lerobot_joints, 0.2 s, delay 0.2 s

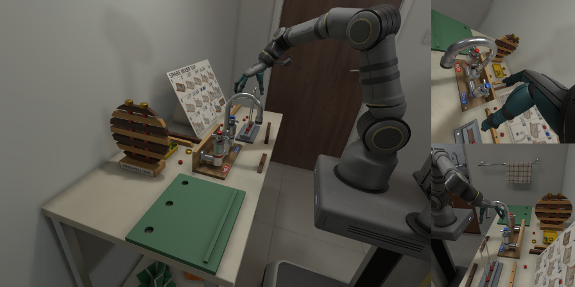R joints -2 18 -45 95 52 70 -93, 460 -167 238, 0 -1 -100, 83 56 0, 81, tips 13 -10 103, 20 88 105, 6 89 105. Torso joints 573. Base. Camera 303 693 493, 27 -83 -49, -94 -34 6
{"j1.pos": -1.8, "j2.pos": 17.7, "j3.pos": -45.4, "j4.pos": 95.0, "j5.pos": 51.9, "j6.pos": 70.5, "j7.pos": -93.3, "grip.pos": 100, "thumb_x.pos": 12.7, "thumb_y.pos": -10.4, "thumb_z.pos": 103.1, "index_x.pos": 19.9, "index_y.pos": 87.5, "index_z.pos": 104.9, "middle_x.pos": 5.6, "middle_y.pos": 89.4, "middle_z.pos": 105.0, "t1.pos": 573.1, "forward.pos": 0.0, "left.pos": 0.0, "turn_left.pos": 0.0}

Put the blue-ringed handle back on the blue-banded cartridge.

{"done": true}
